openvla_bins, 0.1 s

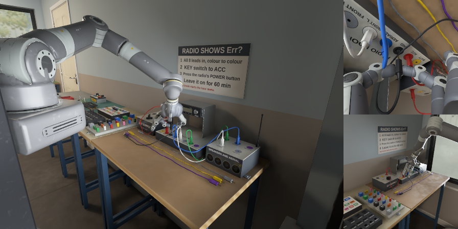R -5 68 1027, -4 75 66, -99 -12 8, 7, tips 0 -20 157, 30 98 175, 0 10 160, -30 97 176. Base. Camera 1323, 1 -96 -29

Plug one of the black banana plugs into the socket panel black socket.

128 128 128 128 128 128 0 128 128 128 128 128 128 128 128 128 128 128 128 128 128 128
